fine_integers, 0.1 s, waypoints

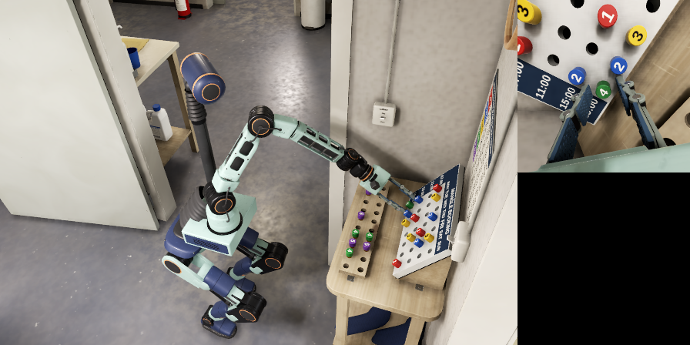R 708 213 842, 82 0 -57, -40 -71 -58, 45. Base. Camera 748 -1003 2115, -34 65 -68, 92 38 -10
70776,21278,84182,-23195,9597,-12085,4485,0,0,0

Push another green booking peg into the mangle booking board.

66977,18980,87130,-24496,10210,-10281,4485,-28,2,1
